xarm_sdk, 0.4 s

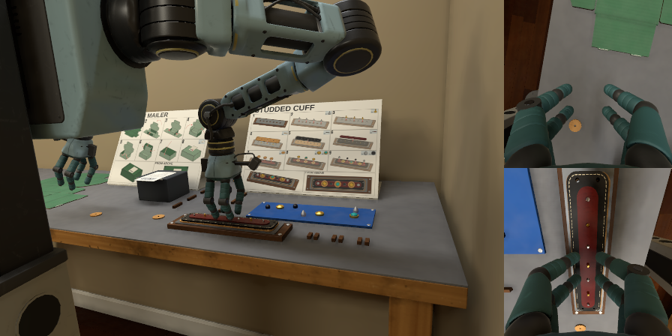R 303 -177 44, 0 0 -100, -100 5 0, 21, tips 19 -18 131, 19 18 131, -19 18 131, -19 -18 131. L 344 322 92, -4 34 -94, 99 12 0, 43, tips 19 30 131, 19 -30 131, -19 -30 131, -19 30 131. Base. Camera -368 -504 293, 91 35 -20, 35 -94 -6
right.set_servo_cartesian([302.7, -177.1, 43.8, -179.9, -0.1, -93.0])
right.set_gripper_position(157)
right.move_thumb(18.6, -18.5, 131.4)
right.move_index(18.6, 18.3, 130.8)
right.move_middle(-18.6, 18.2, 131.0)
right.move_ring(-18.6, -18.2, 130.8)
left.set_servo_cartesian([344.3, 322.5, 92.1, -179.8, -20.2, 96.6])
left.set_gripper_position(327)
left.move_thumb(18.6, 29.6, 130.8)
left.move_index(18.6, -29.6, 131.1)
left.move_middle(-18.6, -29.6, 131.1)
left.move_ring(-18.6, 29.8, 130.8)
base.move(0.0, 0.0, 0.0)

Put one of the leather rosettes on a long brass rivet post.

right.set_servo_cartesian([310.4, -137.0, 64.4, -180.1, -4.6, -93.0])
right.move_thumb(18.6, -18.4, 131.4)
right.move_index(18.6, 18.7, 130.8)
right.move_middle(-18.6, 18.5, 130.9)
right.move_ring(-18.6, -19.0, 131.2)
left.set_servo_cartesian([344.1, 322.4, 92.2, -179.8, -20.2, 96.6])
left.set_gripper_position(333)
left.move_thumb(18.6, 30.4, 130.8)
left.move_index(18.6, -30.0, 131.1)
left.move_middle(-18.6, -29.9, 131.2)
left.move_ring(-18.6, 30.4, 130.8)
